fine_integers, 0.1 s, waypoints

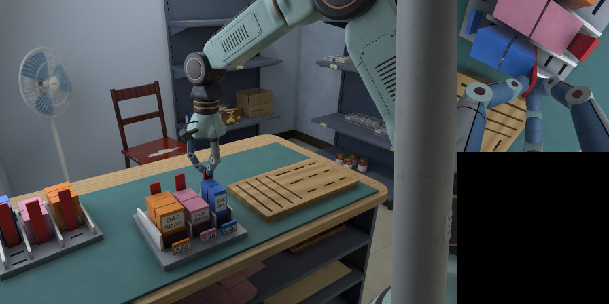R 462 154 1005, -2 5 -100, 100 -6 -2, 1, tips 0 -12 146, 5 4 145, -5 4 144. Base. Camera -195 536 1378, 76 -52 -40, -57 -82 -3
46204,15434,100514,-22514,-21193,-397,74,0,-1198,14592,536,371,14516,-512,417,14439,0,0,0

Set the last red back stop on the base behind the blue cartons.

46286,16215,100313,-22771,-21422,274,2002,-100,1117,13182,-1964,-1129,12416,1812,-1066,12463,-41,-34,1
